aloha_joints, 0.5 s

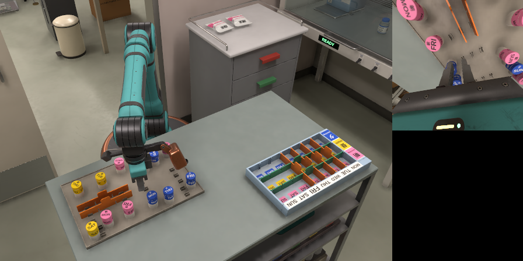R joints 35 12 84 1 84 -102, 650 -407 974, 0 1 -100, -92 40 0, 20. Base. Camera 1380 -734 1869, -60 46 -65, 62 79 -2
[0.607, 0.202, 1.474, 0.009, 1.464, -1.772, 0.18, 0.000, 0.000, 0.000]

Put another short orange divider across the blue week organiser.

[0.758, 0.248, 1.426, 0.002, 1.469, -2.188, 0.18, 0.000, 0.000, 0.000]
